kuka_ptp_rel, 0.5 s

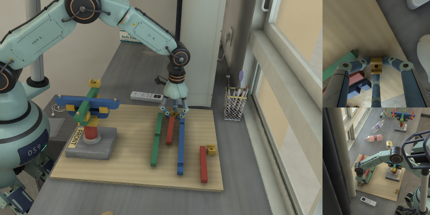R joints -32 38 80 -7 53 -10, 476 306 827, 0 0 -100, 71 71 0, 32, tips 0 -23 147, 21 12 147, -21 12 147. Torso joints 186. Base. Camera 801 -591 1466, -33 77 -54, 91 41 3

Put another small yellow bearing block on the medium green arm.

PTP_REL {A1 -0.03, A2 -0.19, A3 -0.02, A4 0.02, A5 0.20, A6 0.00}
GRIP(13.2)
SET_thumb({thumb_x 0.0, thumb_y 2.3, thumb_z -1.6})
SET_index({index_x -1.8, index_y -1.8, index_z -1.3})
SET_middle({middle_x 2.7, middle_y -1.5, middle_z -1.5})
